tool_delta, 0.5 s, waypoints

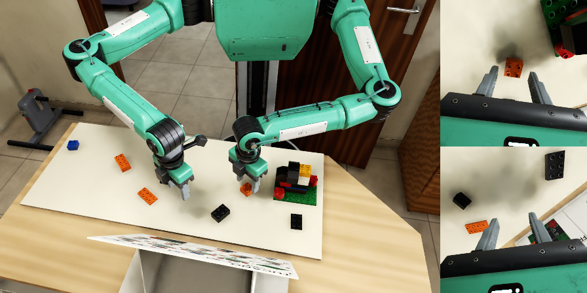R -153 766 554, 1 100 0, 69 -1 -73, 52. L 43 822 611, 0 100 -1, 67 -1 -74, 52. Base. Camera 877, -4 73 68, 100 5 0

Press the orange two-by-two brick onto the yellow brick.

R500500500 L499500509500500501500 B500500500
